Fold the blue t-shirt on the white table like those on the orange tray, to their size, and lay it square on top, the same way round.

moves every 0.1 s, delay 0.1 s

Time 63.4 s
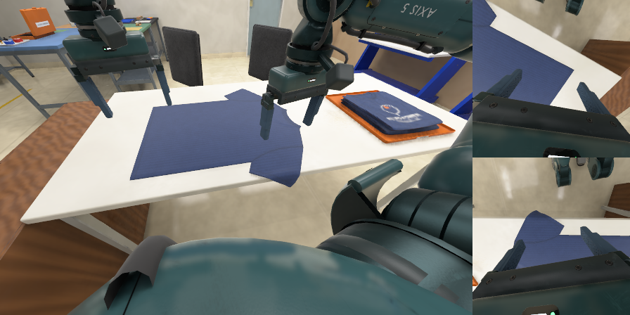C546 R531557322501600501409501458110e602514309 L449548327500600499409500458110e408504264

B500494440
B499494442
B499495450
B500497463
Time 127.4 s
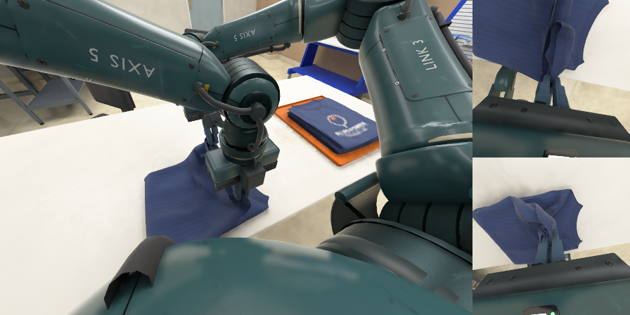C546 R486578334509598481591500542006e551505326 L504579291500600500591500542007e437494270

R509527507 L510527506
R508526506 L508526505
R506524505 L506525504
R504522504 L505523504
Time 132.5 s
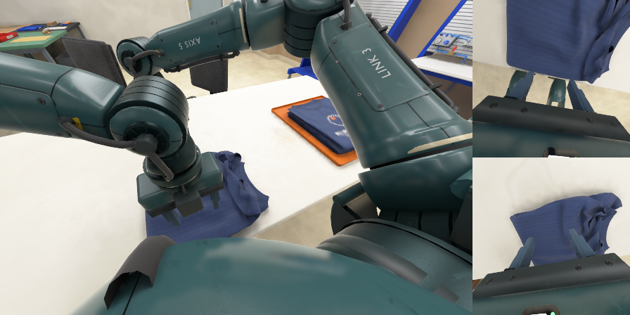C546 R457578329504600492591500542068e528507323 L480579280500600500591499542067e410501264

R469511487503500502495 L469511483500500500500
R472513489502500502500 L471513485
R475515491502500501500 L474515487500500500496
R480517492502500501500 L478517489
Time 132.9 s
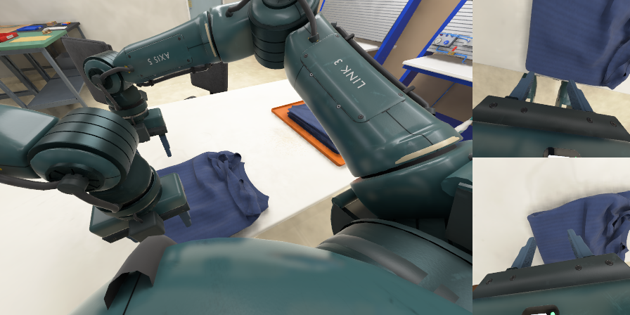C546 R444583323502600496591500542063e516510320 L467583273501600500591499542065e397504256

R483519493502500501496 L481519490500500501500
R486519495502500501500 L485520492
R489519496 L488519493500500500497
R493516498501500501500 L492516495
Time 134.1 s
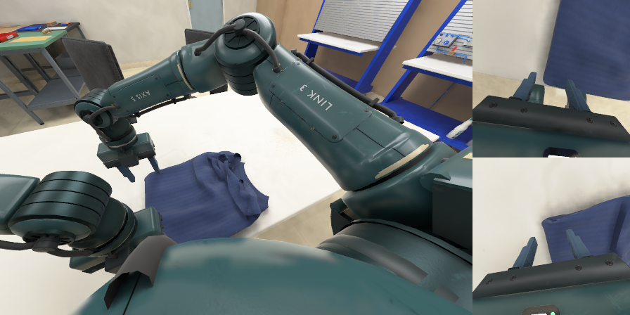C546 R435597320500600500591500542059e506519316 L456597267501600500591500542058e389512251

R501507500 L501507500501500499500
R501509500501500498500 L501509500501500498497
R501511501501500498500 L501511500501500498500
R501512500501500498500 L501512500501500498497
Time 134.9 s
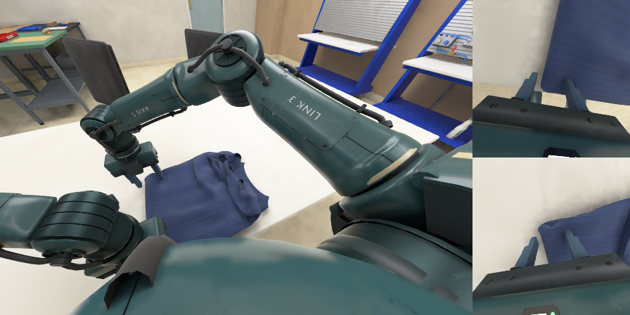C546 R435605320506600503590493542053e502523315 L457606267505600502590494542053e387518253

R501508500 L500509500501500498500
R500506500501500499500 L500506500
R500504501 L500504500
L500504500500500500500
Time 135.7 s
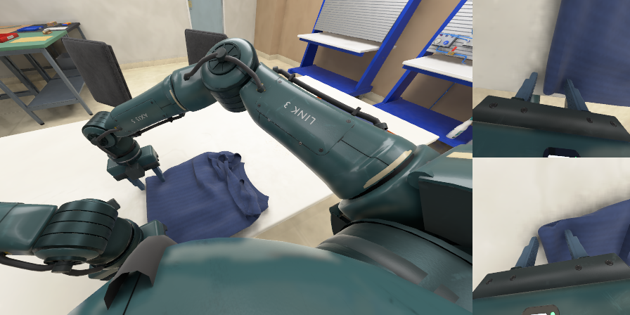C546 R436608320508600504590491542053e500525314 L457608267509600504590490542053e386521252

R503502501 L503503501
R502503501499500501490 L502503501499500501489
R502503501 L501503501
R502503501499499501492 L501503500499500501490
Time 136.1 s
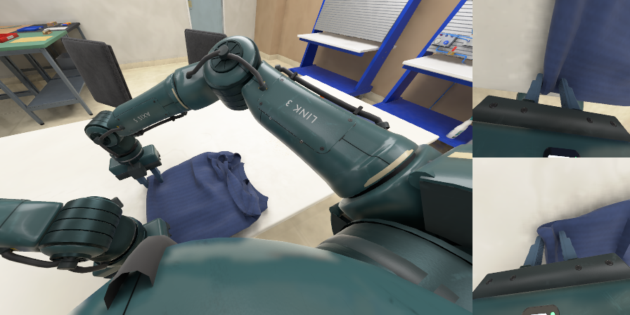C546 R437608321508600504590491542031e501525315 L459608268509600504590490542032e387521254

R503503501 L502504501500500501490
R503503501500500500492 L502504501500500501492
R503503502 L502504501499500501500
R503503501499500500491 L502504501499500501490
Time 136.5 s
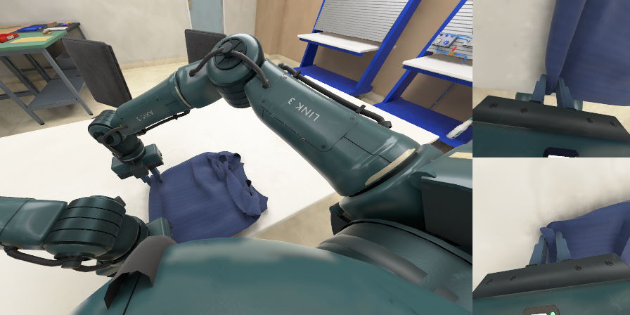C546 R438608322508600504590491542018e502524316 L460608268509599505590490542019e388521255

R504503502499500500491 L503504501499500501490
R505504502500500500494 L504504501499500501493
R504504502500500500494 L503504501499500500494
R503504502 L501505500499500500495
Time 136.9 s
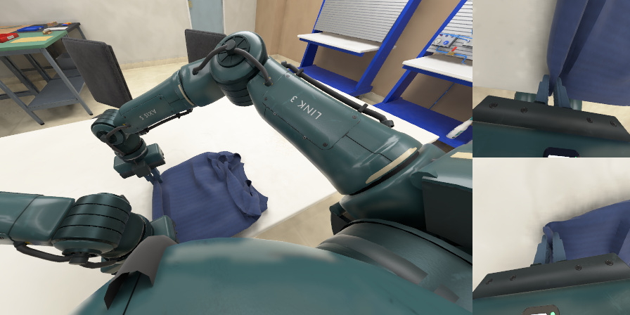C546 R439607322508600504590491542008e504524317 L461608269508600504590491542010e389521257

L500505500500500500495
L500505500500501501495
hold
hold
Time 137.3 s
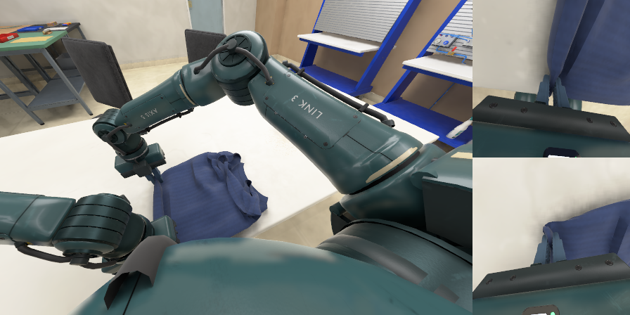C546 R439607322508600504590492542008e504524317 L461608269508600505590491542009e389521257

hold
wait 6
R502501501 L501501500e502497502
R503497502 L502497501e504494502
R504493503 L504493502499500501500
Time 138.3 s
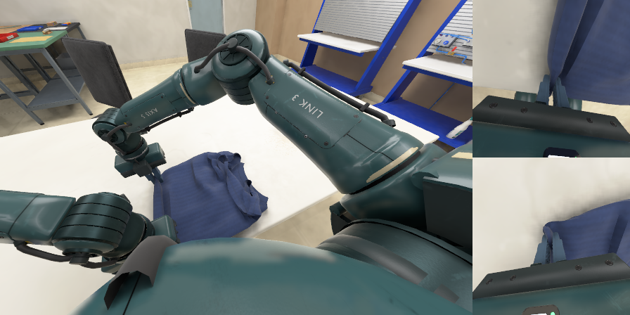C546 R440607322508600504590492542008e504523317 L462607269508600504590491542008e390520257

R506489504500500501500 L506489503
R508486505 L508486504499500501500
R509483505499500501500 L510484505499500501500
R510481505499500501500 L511481505499500501500
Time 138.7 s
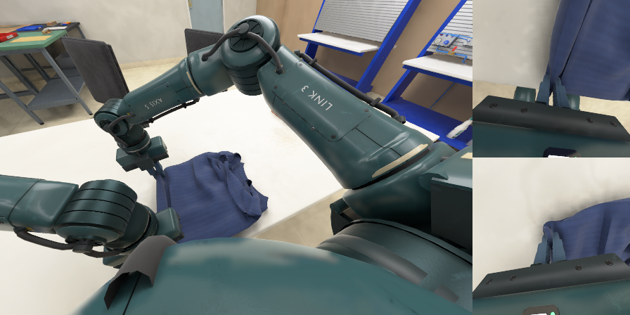C546 R443602324507600503590493542007e508520318 L464602270506600503590493542008e392517258

R512479507499500502500 L512479506499500501500
R514477508499500502500 L515477507499500502500
R516475509499500502500 L517475509499500502500
R518472511499500503500 L519472510498500502500
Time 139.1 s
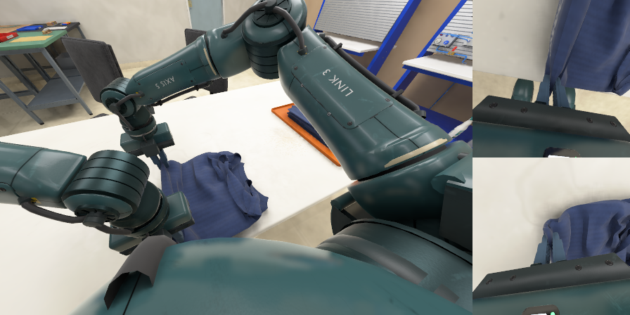C546 R448592327504600502591496542007e516514321 L470592273504600502591496542008e398511261

R520471512499500503500 L521471511498500502500
R520471512499500502500 L522471511499500502500
R520471511499500501500 L521471511e521483505
R518472511 L518472510
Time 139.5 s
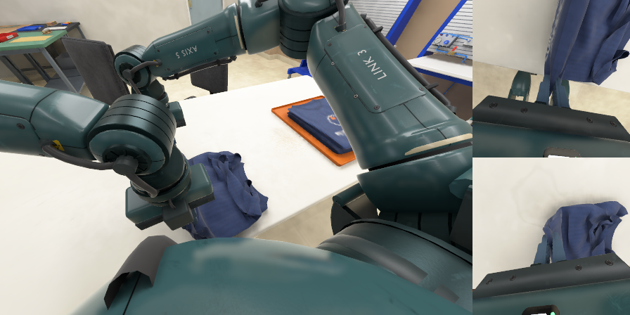C546 R457580331500600501591500542007e527507323 L479580278500600500591500542008e406505265

R517474510 L517474509
R515475510 L516475509
R514477509 L514477509
R512480508 L512480508
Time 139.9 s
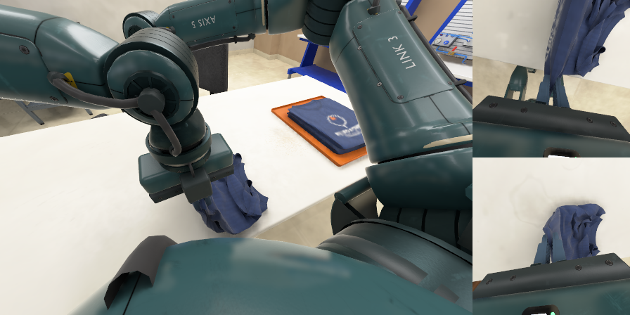C546 R464569336500600500591500542007e536503323 L486569283500600500591499542008e413500266

R511482507 L511482506
R509485506 L509485505
R507488505 L507489504
R504493503 L504494503
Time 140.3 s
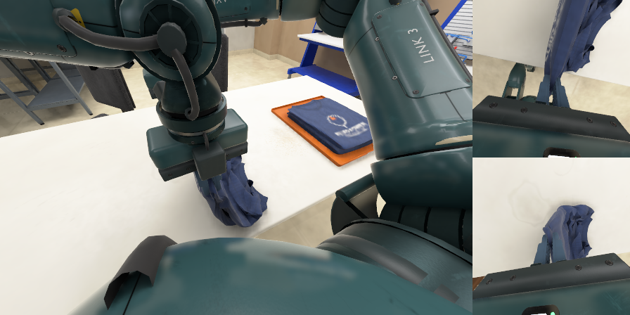C546 R468561338500600500591500542007e541500323 L490561285500600500591499542008e418497266

hold
hold
hold
hold
R499498500 L500498500
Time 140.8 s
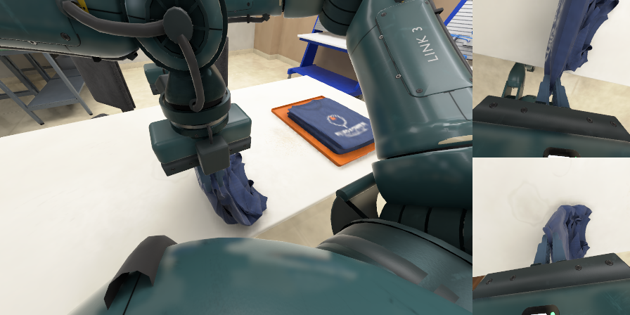C546 R469560339500600500591500542007e542500322 L491561286500600501591499542008e419497266

R499493500e499492499 L500492500e501493500
R500486500e500485499 L500485499e501485500
R500480500e500480500 L500480499e501480500
R500476500e500478500 L500476500499500500500e501478500
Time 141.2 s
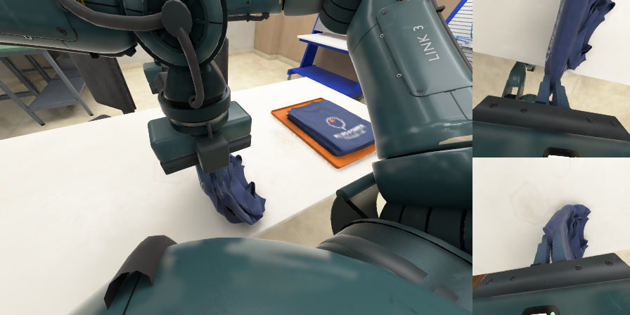C546 R469560339500600500591500542007e541500322 L491560286500600501591499542008e419497266

R500472500e500476499 L500473500e501476499
R500475500e500478499 L500476499e501478499
R500480500e500480500 L500480500e500480500
R500482500e500480500 L500481500e500481501
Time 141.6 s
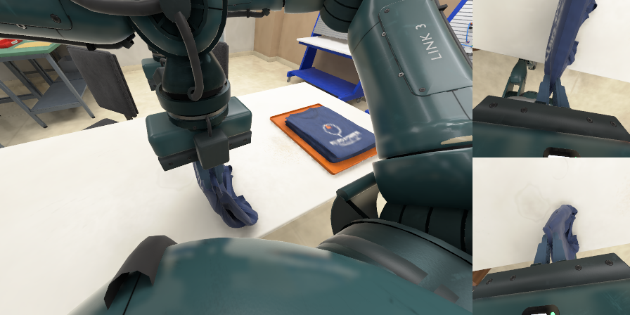C546 R469558339500600500591500542007e542500322 L491558286500600500591500542008e419497266

R500481500e500480500 L500481500e500480501
R500479500e500480500 L500480499e500479500
R500479500e500480500 L500480499e500479500
R500479501e500480500 L500479500e500480500
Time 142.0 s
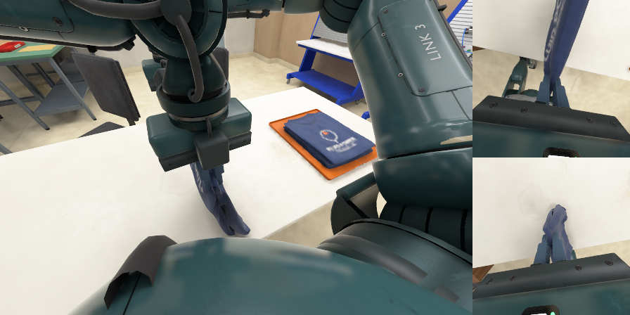C546 R469558339500600500591500542007e542500322 L491559286500600500591500542008e419497266

R500480501e500480500 L500479500e500480500
R500480500e500479500 L500479500e500480500
R500480499e500479500 L500480500e500479500
R500482500e500480501 L500483500e500480501
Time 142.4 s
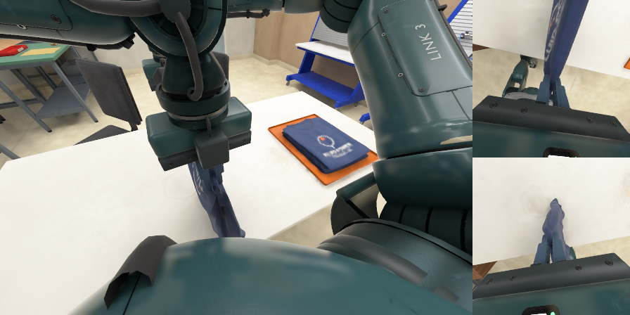C546 R469558339500600500591500542007e542500322 L491558286500600500591500542008e419497266

R500487500e500483502 L500487500e500483502
R500494500e500490501 L500493500
hold
hold
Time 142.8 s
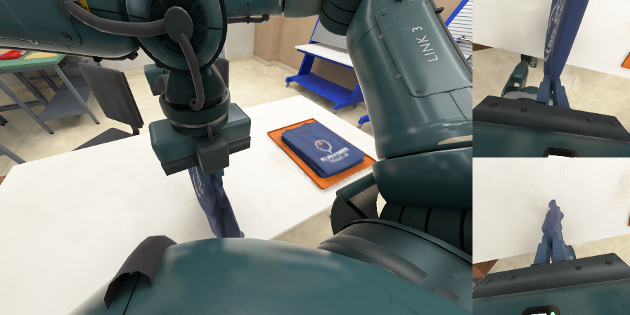C546 R469561339500600500591500542007e542500322 L491561286500600500591500542008e419497266

hold
hold
hold
hold
hold
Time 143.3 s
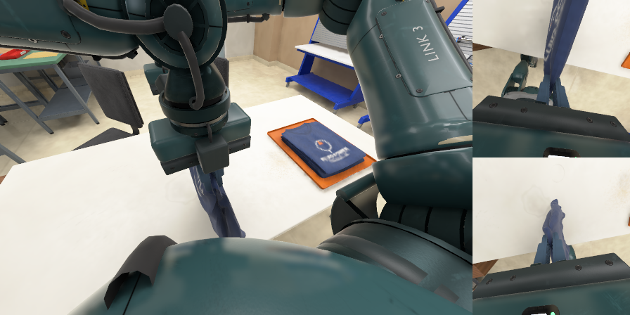C546 R469560339500600500591500542007e542499322 L491560286500600500591500542008e419497266

hold
hold
hold
hold
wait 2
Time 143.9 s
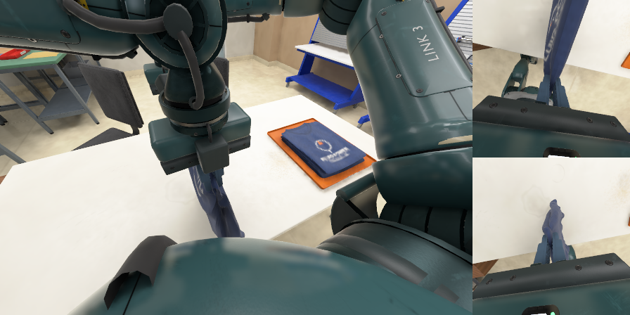C546 R469560339500600500591500542007e542499322 L491560286500600500591500542008e419497266

hold
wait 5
R499498502500503500500 L499499500500503500500
R499497503500506501500 L496498501501506501500
R500497504500507501500 L493497501501507501500
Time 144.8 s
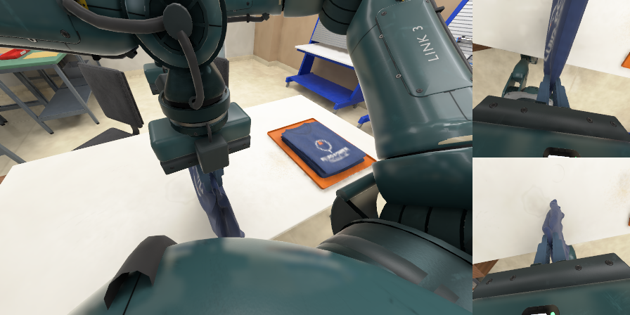C546 R469560339500600500591500540007e541499322 L491560286500600500591500541008e419497266

R502497505500507500500 L491496500500507500500
R503496506500508500500 L488496501500508500500
R503496507500509500500 L486496502500509500500
R504496508501510500500 L485496502500510501500
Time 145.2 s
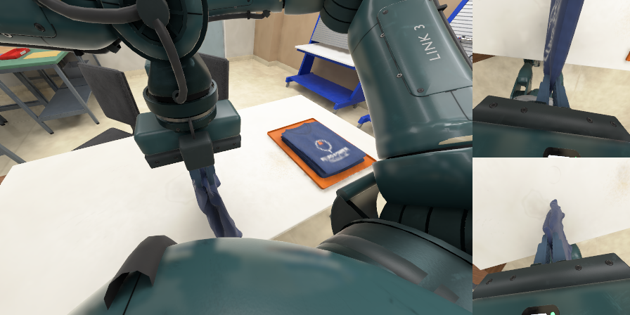C546 R469559341500600500595500530007e542499322 L487559286500600501595500530008e415498265

R504495508501510500500 L483496502500511501500
R505495508501511501500 L482495503501511501500
R505495508501512501500 L481494504501512501500
R505495508501513501500 L480495505501513501500
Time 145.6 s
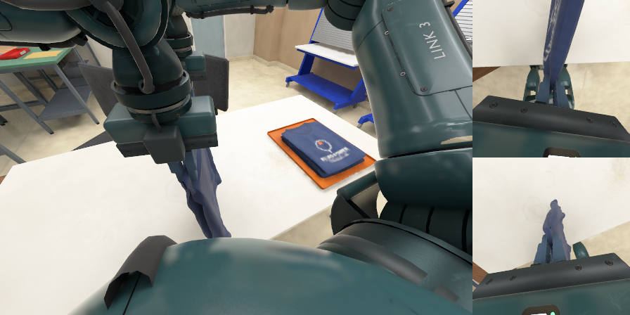C546 R471557344499600501599501515007e543498321 L480557288499600501599501515008e409500263

R505494508501513501500 L479495506501513501500
R505494507501514501500 L478494507501513501500
R505494507501514501500 L477494508501514501500
R505494507501514501500 L476494510501514502500
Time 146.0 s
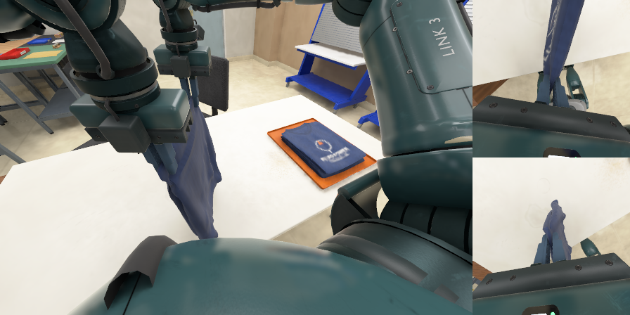C546 R473555348498600503600502495007e545497321 L471555290499600503600501495008e402503260

R504494506501515501500 L475494511501514502500
R505494505501516501500 L475494512502515502500
R504494505502515501500 L476494512502515502500
R504494505502515502500 L475494514501515502500
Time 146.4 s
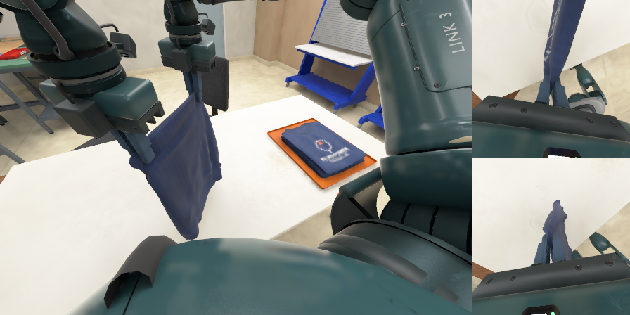C546 R475552350497600505596504473007e546495320 L460552295498600506596504474008e396506256

R503495504501515502500 L476494515501515502500
R503495503501515502500e503492494 L476495516502515503500
R502494503502515502500 L476495517503515503500
R501494502502514503500 L476494517503515503500
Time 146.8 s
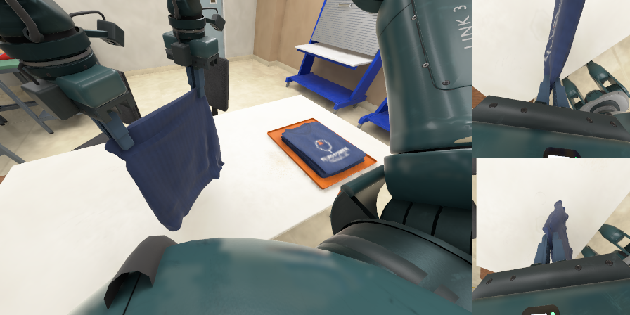C546 R477550352496600508588508453007e548492318 L450550302496600508588507453007e392509254

R501495501502514503500 L477494517502515503500
R501495502502514503500 L478495518502514504500
R500495501502514503500 L478495519502513504500
R499495500502513503500 L480496518502513504500
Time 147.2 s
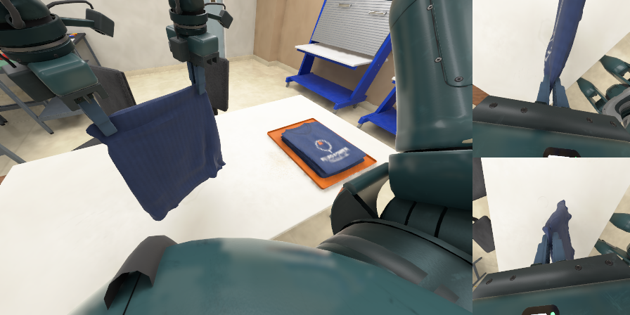C546 R477548353494599513575513435007e549490316 L440548309494599513575513435007e390512253

R498496500503512503500 L481496518503513504500
R498496500503512503500 L482496518503512504500
R498496500502511504500 L484496517502511503500
R497496500501510504500e502499499 L486496516502510503500
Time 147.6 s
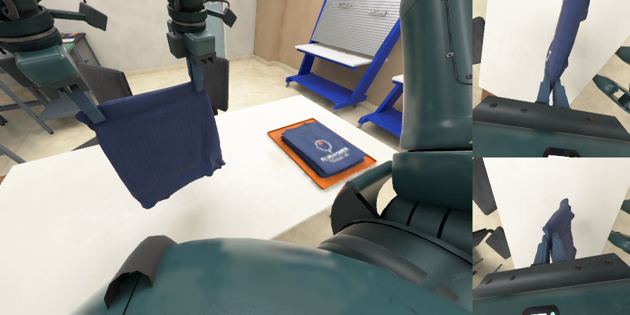C546 R476546353492598518561519423007e550487314 L431546318492598518561519423007e389513253

R497497500501510503500e502503502 L487497516502510503500
R497497500502509503500 L488497514502509503500
R497497499502507503500 L489497513502507503500
R498497499501506502500 L491497511502506503500
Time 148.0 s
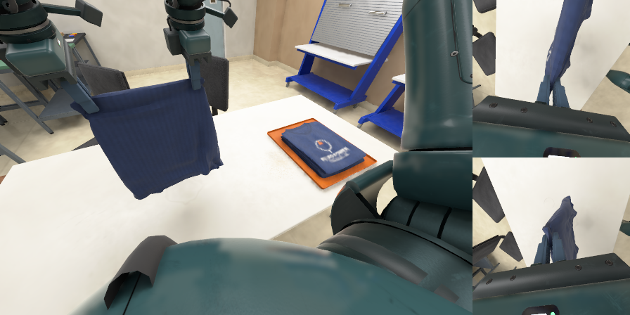C546 R475545353490597521548524416007e550487313 L426545324491597521548523415007e390513254

R498498500501506502500 L493498509501506503500
L496499505
hold
hold
